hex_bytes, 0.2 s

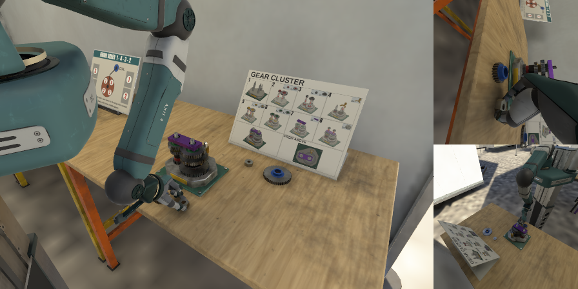R -107 514 506, 57 82 9, -16 0 99, 11, tips 16 28 124, 15 66 125, 7 43 68. Base. Camera 529, -1 53 85, 100 2 0

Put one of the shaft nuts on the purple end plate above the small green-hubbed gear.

7C082A79B7FB7FE7F5FFF8008008008008008008018007ED800800800
